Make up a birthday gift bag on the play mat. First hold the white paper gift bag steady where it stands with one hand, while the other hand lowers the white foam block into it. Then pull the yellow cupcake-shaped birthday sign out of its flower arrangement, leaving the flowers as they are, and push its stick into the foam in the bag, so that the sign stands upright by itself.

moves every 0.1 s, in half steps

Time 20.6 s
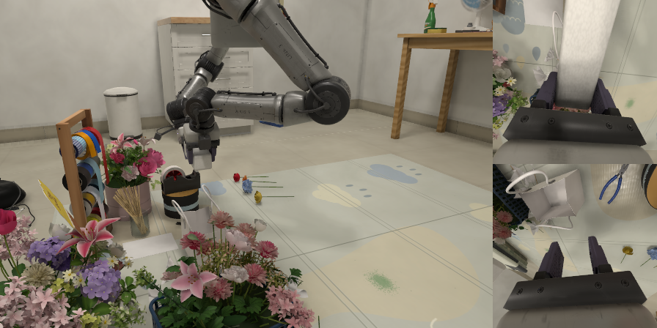C520 R448606560522593472470534589044e458531646 L466586500488594532594500534054e550536462

B499502529
B500501520
B500500511
hold
hold
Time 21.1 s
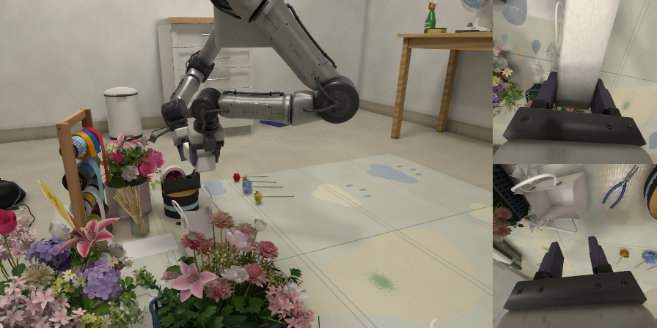C520 R446606556524593473464534587044e451531642 L468586497486594531592500540054e554537465

hold
hold
hold
hold
hold
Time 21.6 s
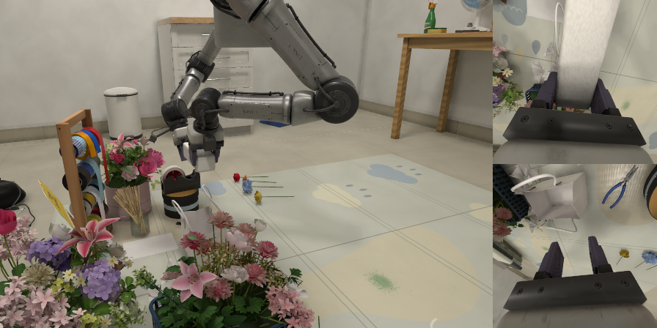C520 R446606556524593473465534587044e451531643 L468586497486594531592500540054e554537465

hold
R503538486502498500500
R508576471504498501500
R512594459504498503500
R509590461504498503500
